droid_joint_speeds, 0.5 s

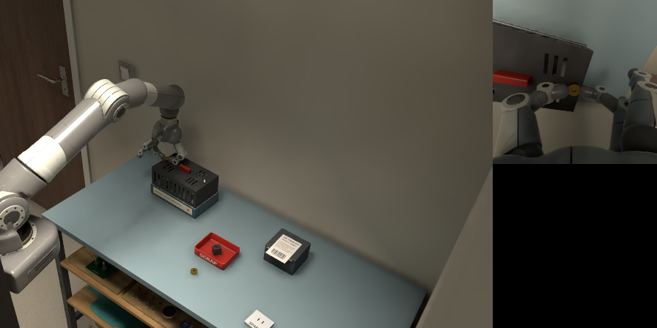R joints 20 59 22 63 -38 72 -106, 759 -89 138, 0 5 -100, 6 100 5, 17, tips 0 -22 157, 30 101 174, 0 18 160, -30 102 173. Torso joints 874. Base. Camera -629 -861 1272, 77 25 -58, 37 -93 9

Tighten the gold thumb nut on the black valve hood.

[-0.19, -0.10, -0.37, 0.11, 0.37, -0.21, 1.82, 0.98, 0.000, -0.002, 0.002, 0.000, -0.002, 0.001, 0.000, 0.004, 0.002, 0.000, -0.008, 0.004, 0.000, 0.000, 0.000, 0.000]
